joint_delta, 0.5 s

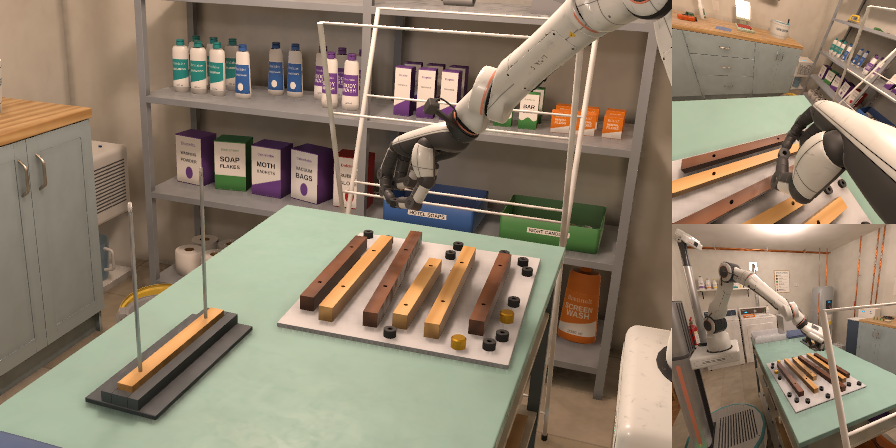R joints 44 27 100 46 27 -48, 622 -391 156, 22 25 -94, 76 -65 1, 6, tips 25 47 154, 26 84 157, 9 64 89, -14 60 80, -31 60 73. Torso joints 575. Base. Camera 221 1047 664, 32 -88 -34, -94 -35 2

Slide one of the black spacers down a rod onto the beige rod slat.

R406487444390580565494t501505498i501493497m500500500r500500500l501500500 B500500500
